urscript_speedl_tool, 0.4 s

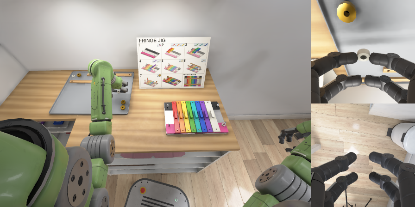R 562 551 190, 0 100 -1, -20 1 98, 18, tips 18 -17 147, 18 17 146, -18 17 146, -18 -17 146. L -214 579 534, 4 90 43, -100 0 9, 14, tips 19 15 130, 18 -15 131, -18 -9 129, -18 10 129. Base. Camera 646, 0 81 59, 100 0 0

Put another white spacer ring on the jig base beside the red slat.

speedl(in_tool([-0.001, -0.001, 0.000, 0.00, 0.00, 0.00]), a=5) # right
rq_move(218) # right
set_thumb([0.000, 0.000, 0.000]) # right
set_index([0.000, 0.000, 0.000]) # right
set_middle([0.000, 0.000, 0.000]) # right
set_ring([0.000, 0.000, 0.000]) # right
speedl(in_tool([0.084, -0.232, -0.054, 0.26, 0.01, 0.59]), a=5) # left
rq_move(255) # left
set_thumb([0.000, 0.000, 0.000]) # left
set_index([0.000, 0.000, 0.000]) # left
set_middle([0.000, 0.000, 0.000]) # left
set_ring([0.000, 0.000, 0.000]) # left
set_base([0.000, 0.000, 0.000])
